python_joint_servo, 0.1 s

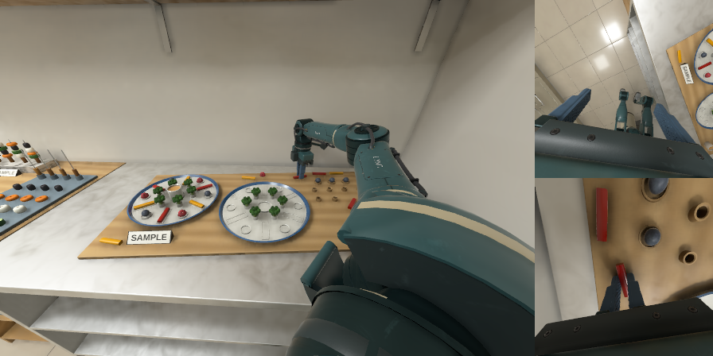R joints 104 70 -120 45 -76 83 -84, 421 -672 29, -2 -1 -100, -83 55 1, 13. L joints 143 20 -130 55 -42 106 -157, 507 223 369, 0 0 -100, 0 -100 0, 110. Torso joints 336. Base. Head -49 32. Camera 88 -68 427, 56 -64 -52, -75 -66 0
right.servo_j([1.821, 1.224, -2.086, 0.778, -1.325, 1.449, -1.466])
right.gripper.move(0.013)
left.servo_j([2.487, 0.357, -2.277, 0.954, -0.734, 1.854, -2.735])
left.gripper.move(0.110)
torso.move(0.336)
base.move(0.000, 0.000, 0.000)
head.move(-0.855, 0.550)

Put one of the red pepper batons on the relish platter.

right.servo_j([1.877, 1.235, -2.078, 0.801, -1.362, 1.498, -1.468])
right.gripper.move(0.012)
left.servo_j([2.488, 0.358, -2.277, 0.956, -0.734, 1.853, -2.734])
